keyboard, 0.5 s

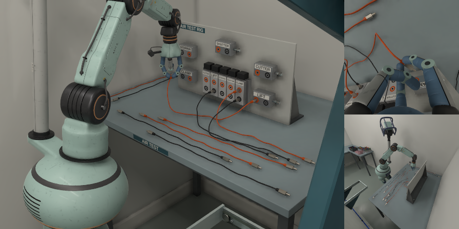R -28 640 1740, 0 100 -2, 9 2 100, 15, tips 0 27 99, 12 4 144, -7 0 142. Base. Camera 778, -2 43 90, 100 4 0

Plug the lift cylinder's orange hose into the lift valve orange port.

> d45 r9 s39 i3 e20 l1 x14
